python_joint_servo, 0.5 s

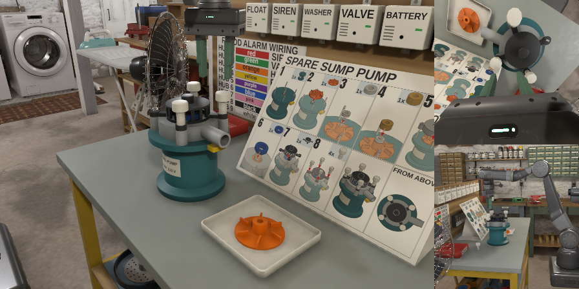R joints 9 31 55 0 94 142, 583 -148 250, 0 0 -100, -49 87 0, 44. Torso joints 382. Base. Camera 156 -691 396, 57 72 -41, 78 -62 -1
arm.servo_j([0.155, 0.533, 0.965, 0.000, 1.641, 2.476])
arm.gripper.move(0.044)
torso.move(0.382)
base.move(0.000, 0.000, 0.000)

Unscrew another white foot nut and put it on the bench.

arm.servo_j([0.221, 0.539, 0.955, 0.005, 1.647, 2.867])
